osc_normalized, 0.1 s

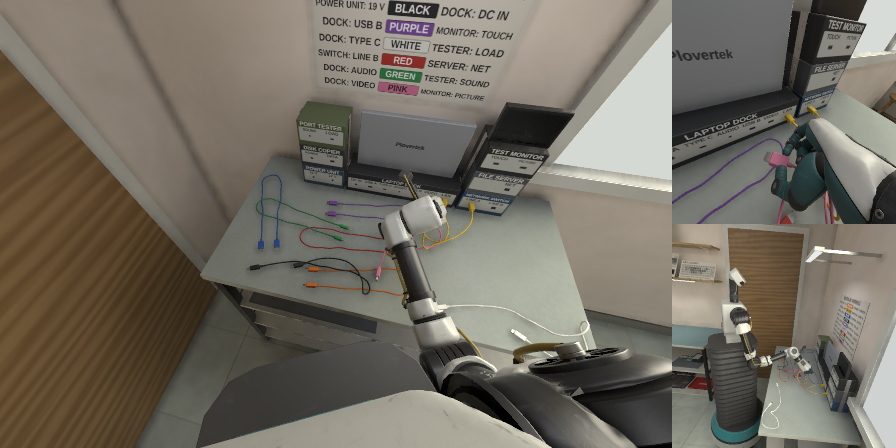R 506 -366 876, 46 9 -88, 22 -98 1, 7, tips 18 31 107, 18 61 109, 6 45 62, -11 43 56, -22 42 51. Base. Head -13 52. Camera 69 -20 1490, 58 -13 -80, -22 -98 0

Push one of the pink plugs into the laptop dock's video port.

[0.009, -0.056, -0.005, -0.008, 0.002, -0.153, 1.00, 0.000, 0.000, 0.000, 0.000, 0.000, 0.000, 0.000, 0.000, 0.000, 0.000, 0.000, 0.000, 0.000, 0.000, 0.000, 0.000, 0.000, 0.000, 0.000, 0.000]
